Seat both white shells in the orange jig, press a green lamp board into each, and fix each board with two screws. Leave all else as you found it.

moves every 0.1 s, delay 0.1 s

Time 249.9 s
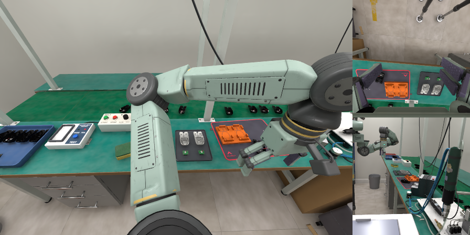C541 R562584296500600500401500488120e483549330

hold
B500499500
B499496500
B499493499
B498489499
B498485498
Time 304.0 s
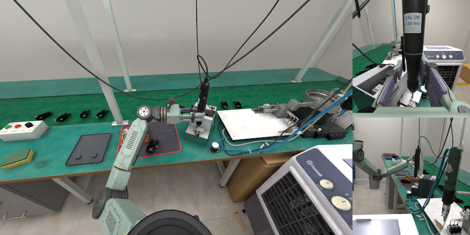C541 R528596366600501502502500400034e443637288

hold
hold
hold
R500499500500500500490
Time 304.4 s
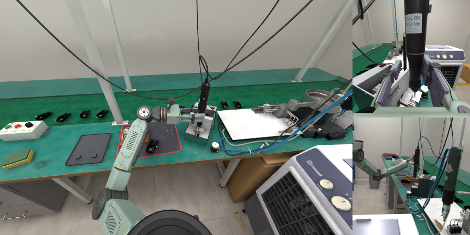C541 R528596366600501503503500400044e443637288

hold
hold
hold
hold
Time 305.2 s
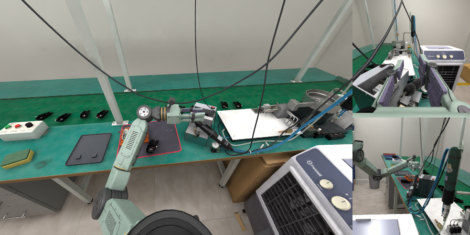C541 R528596366600501503503500400034e442637288

hold
hold
hold
hold
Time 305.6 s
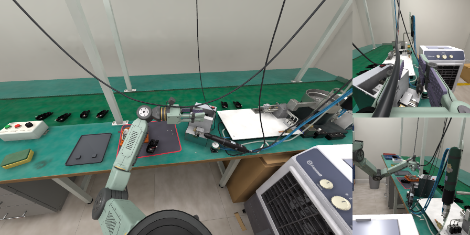C541 R528596366600501503503500400034e443637288

hold
hold
hold
hold
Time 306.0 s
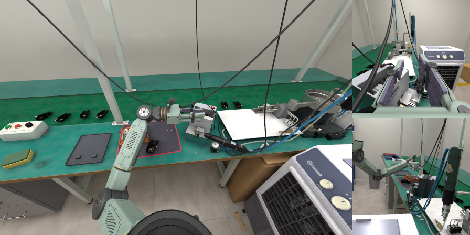C541 R528596366600501503503500400034e443637288

hold
hold
hold
hold
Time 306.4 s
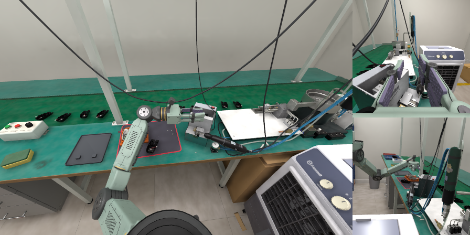C541 R528596366600501503503500400034e443637288

hold
hold
hold
hold
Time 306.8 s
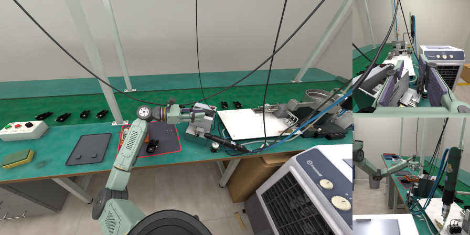C541 R528596366600501503503500400034e442637288

hold
hold
hold
hold
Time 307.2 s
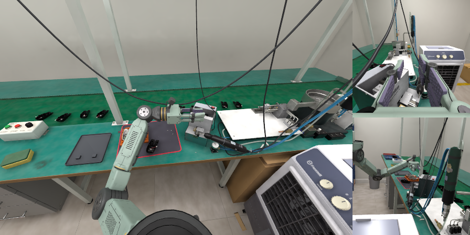C541 R528596366600501503503500400034e442637288

hold
hold
hold
hold
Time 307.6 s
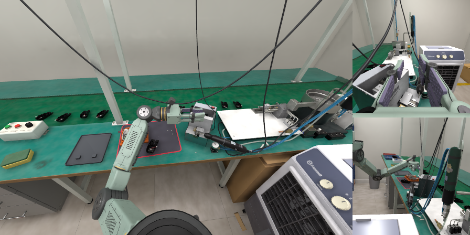C541 R528596366600501503503500400034e442637288

hold
hold
hold
hold
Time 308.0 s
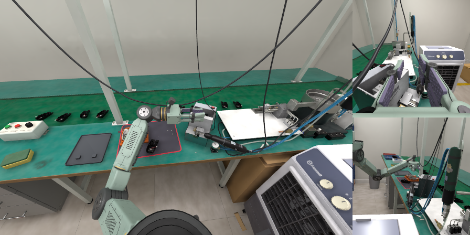C541 R528596366600501503503500400034e442637288

hold
hold
hold
hold
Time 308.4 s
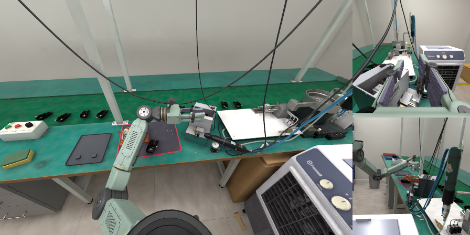C541 R528596366600501503503500400034e442637288

hold
hold
hold
hold
